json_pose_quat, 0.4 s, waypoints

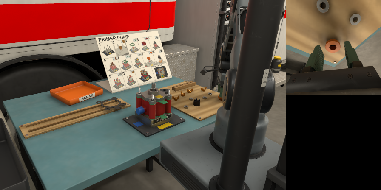R 398 -309 37, 0 0 -100, 79 -61 0, 50. Base. Camera -316 539 466, 80 -46 -39, -49 -87 1
{"arm": {"position": [0.398, -0.309, 0.037], "rotation": [0.001, -0.899, -0.439, -0.002], "gripper": 0.050}, "base": [0.000, 0.000, 0.000]}

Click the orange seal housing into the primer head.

{"arm": {"position": [0.400, -0.307, 0.022], "rotation": [0.001, -0.899, -0.438, -0.002]}}
